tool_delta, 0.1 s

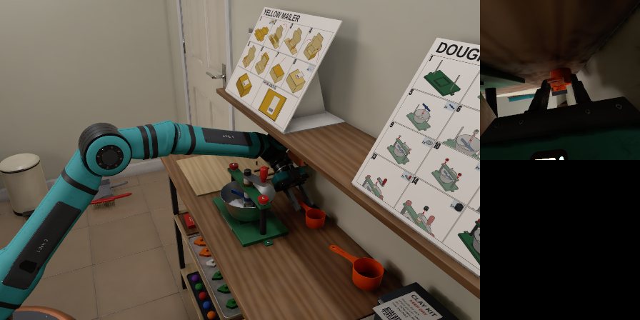R 186 683 1029, 40 58 -71, 87 0 49, 40. Base. Camera 722, -1 45 89, 100 2 0

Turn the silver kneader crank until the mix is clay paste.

R501499468498500499500 B500500500
